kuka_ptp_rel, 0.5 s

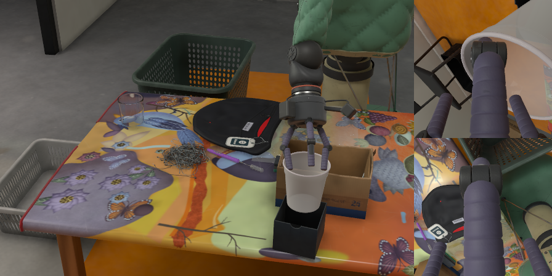R joints -28 40 27 82 -26 43 49, 488 84 364, 0 0 -100, 0 -100 0, 102. L joints 80 32 37 65 -134 21 59, 99 856 220, -11 66 -74, 13 -73 -67, 79. Torso joints 58. Camera 89 1909 911, 18 -84 -51, -98 -20 -2

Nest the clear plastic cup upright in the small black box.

L: PTP_REL {A1 -0.14, A2 4.37, A3 -1.63, A4 -2.70, A5 1.86, A6 -0.43, A7 -1.82}
L: GRIP(79.4)
